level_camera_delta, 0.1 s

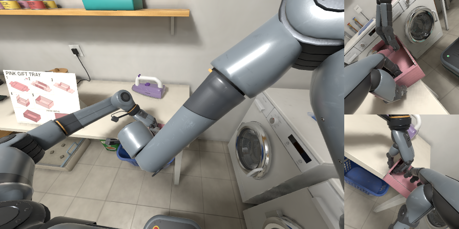R -92 454 261, -2 100 -10, 19 10 98, 96, tips 17 -30 113, 31 122 113, 6 123 114, -20 123 110. L -128 515 393, 1 100 0, -97 0 24, 1, tips 16 -41 121, 24 -58 124, 6 -60 123, -14 -61 120. Base. Camera 537, 0 70 72, 100 0 0

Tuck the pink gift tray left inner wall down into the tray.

R471504505500500500500t500500500i500500500m500499501r500500500 L499506499500500501499t503483493i499515494m500503499r500500500 B500500500
